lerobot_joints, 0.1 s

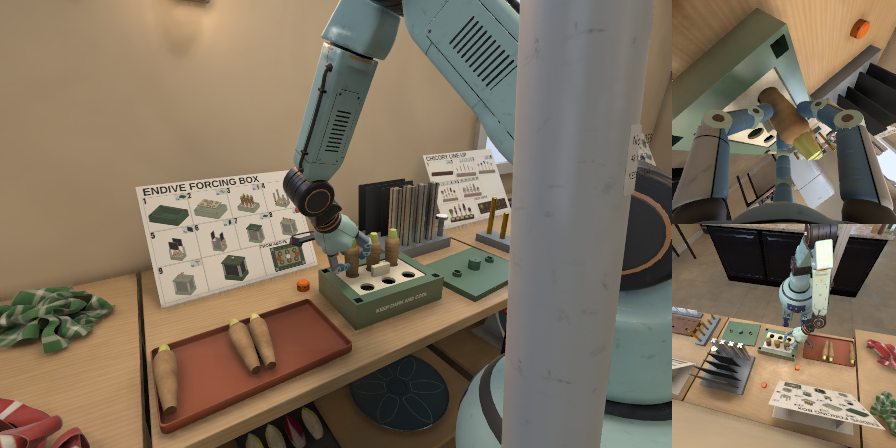R joints -20 30 121 -72 44 147, 435 -2 111, 27 -56 -78, 35 -70 62, 33, tips 0 -23 145, 23 12 146, -22 12 146. Torso joints 274. Base. Camera -147 407 449, 80 -50 -34, -54 -84 0
{"j1.pos": -19.5, "j2.pos": 29.7, "j3.pos": 121.5, "j4.pos": -72.1, "j5.pos": 43.6, "j6.pos": 146.7, "grip.pos": 23, "thumb_x.pos": 0.0, "thumb_y.pos": -22.8, "thumb_z.pos": 144.7, "index_x.pos": 22.6, "index_y.pos": 12.2, "index_z.pos": 145.8, "middle_x.pos": -22.4, "middle_y.pos": 11.9, "middle_z.pos": 145.7, "t1.pos": 274.4, "forward.pos": 0.0, "left.pos": 0.0, "turn_left.pos": 0.0}

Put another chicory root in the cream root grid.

{"j1.pos": -19.5, "j2.pos": 29.8, "j3.pos": 121.4, "j4.pos": -72.1, "j5.pos": 43.5, "j6.pos": 146.7, "grip.pos": 32, "thumb_x.pos": 0.0, "thumb_y.pos": -32.0, "thumb_z.pos": 146.7, "index_x.pos": 27.7, "index_y.pos": 16.2, "index_z.pos": 146.8, "middle_x.pos": -27.5, "middle_y.pos": 16.0, "middle_z.pos": 146.7, "t1.pos": 274.3, "forward.pos": 0.0, "left.pos": 0.0, "turn_left.pos": 0.0}
